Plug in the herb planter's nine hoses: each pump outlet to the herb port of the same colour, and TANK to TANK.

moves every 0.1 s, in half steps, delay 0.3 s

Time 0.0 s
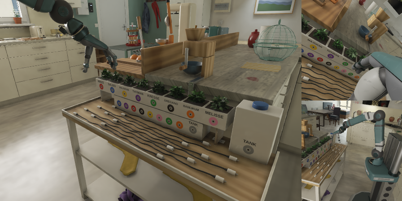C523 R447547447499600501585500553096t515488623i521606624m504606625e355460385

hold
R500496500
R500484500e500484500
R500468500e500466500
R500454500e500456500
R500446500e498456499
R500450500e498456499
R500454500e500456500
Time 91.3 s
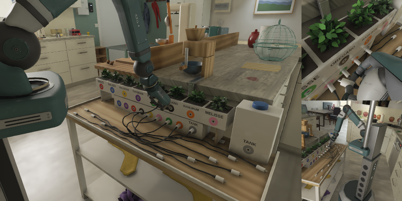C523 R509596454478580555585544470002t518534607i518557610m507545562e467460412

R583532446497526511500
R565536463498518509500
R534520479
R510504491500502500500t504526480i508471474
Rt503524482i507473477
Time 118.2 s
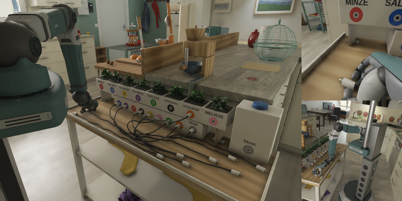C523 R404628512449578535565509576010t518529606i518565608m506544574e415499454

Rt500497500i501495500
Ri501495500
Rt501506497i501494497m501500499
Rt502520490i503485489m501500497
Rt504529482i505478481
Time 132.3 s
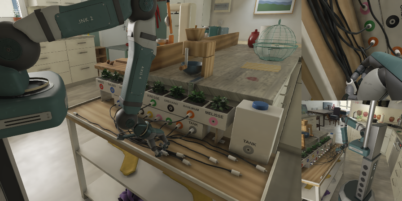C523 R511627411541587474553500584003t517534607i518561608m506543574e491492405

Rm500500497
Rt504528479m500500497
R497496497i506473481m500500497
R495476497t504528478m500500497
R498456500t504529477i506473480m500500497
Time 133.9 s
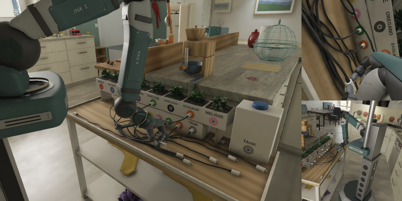C523 R510613412541587473551503586002t519535608i518560608m506544563e483474404

R464416569481462507500
R453438586479456507500
R448462598479454507500
R444480605481452507500
R442494607481452505500
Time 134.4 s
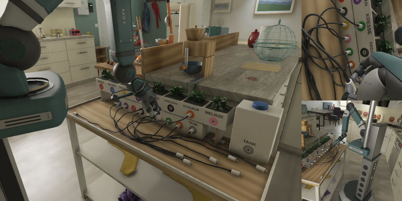C523 R504590424544586472528517595002t519535608i518560608m506544563e464452402

R441500610481452505500
R439502610483452504500
R438504608482454502500
R438510606482456502500
R441520601484458502500
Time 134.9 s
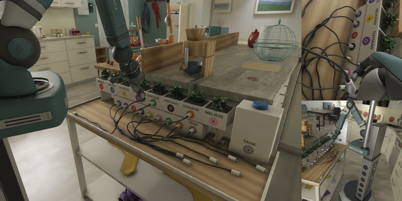C523 R491585450550583477485535593002t519535608i518560608m506544563e450448410

R447536592484462502500
R454554580484466502500
R463570565486470501500
R469580551490474500500
R475584539490480500500
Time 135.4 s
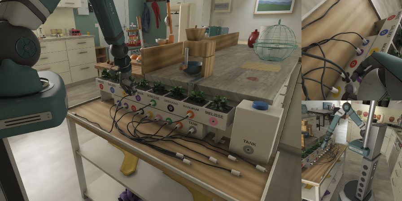C523 R477589476556581485452548573002t519535608i518560608m506544563e444456424

R477586533490482500500
R481586530492482500500
R484570525494486500500
R491536513
R497510503500498500500t504531474i507471478m500501500
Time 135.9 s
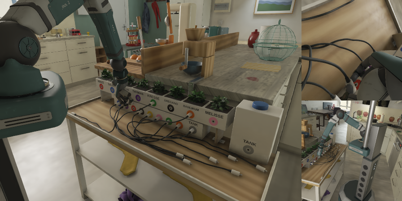C523 R470612490559580488436555553002t519535608i518560608m506544563e444479443

hold
hold
hold
hold
hold
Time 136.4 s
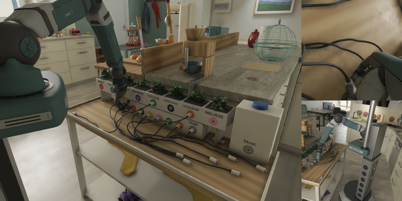C523 R468618492559580489433556549002t519535608i518560608m506545563e443484445

hold
hold
hold
R504500501501492498500
R507500502505486495500
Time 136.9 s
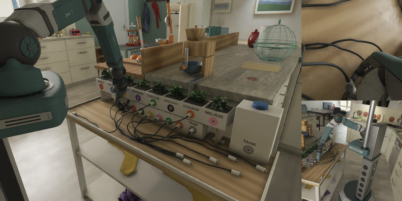C523 R468618492559580489433556549002t519535608i518560608m506545563e443484445

R509500504507484494500
R509500504505484495500
R511500510503490495500
R514500513
R516498515
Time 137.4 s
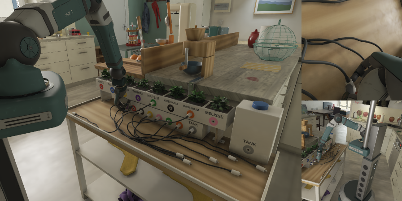C523 R469618493562578496431557545002t519536608i518560608m506545563e443483445

R514498515
hold
R509500510
hold
hold
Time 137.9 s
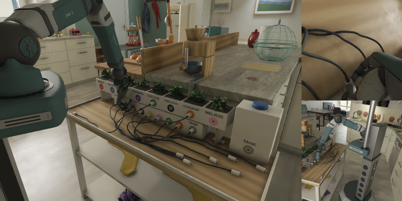C523 R471618496564577500430558542002t519536608i518560608m506545563e444484445

Ri508470476
hold
hold
R494500493
R482500478
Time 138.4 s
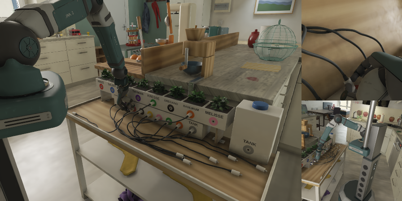C523 R472618496564577500430558542001t521536608i518560609m506545563e444485445

R481504472507512502500
R486504479517530504500
R495506487524542506500
R498506490527546510500
R500508492528546512500
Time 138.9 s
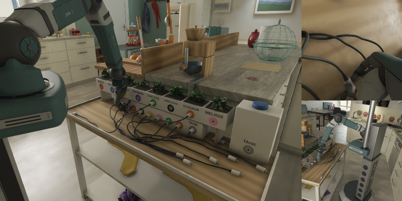C523 R469618493564577499432557546001t521536608i518560609m506545563e443483444

R500506492530544511500
R500506490530544513500
R500506490531544515500
R501508489529542517500
R501508489529540517500
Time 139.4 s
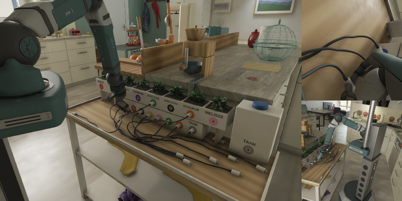C523 R468620490556583495454537581001t521536608i518560609m506545563e445482444

R502516491524530513500
R501528496514516507500
R500528498507508502500
R500514500502502501500
R500504498
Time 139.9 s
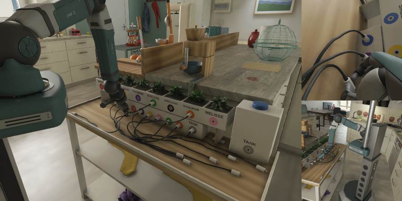C523 R468623488542591499483509598001t521536608i518560609m506545563e447485444

hold
hold
hold
hold
hold
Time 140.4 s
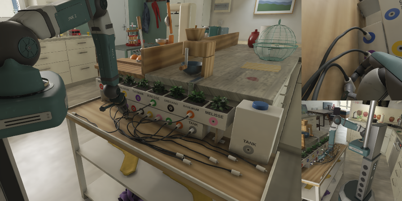C523 R468626488541591500487506599001t520536608i518560609m506545563e448488445

R500500500500500500500
hold
hold
hold
R500500500
hold
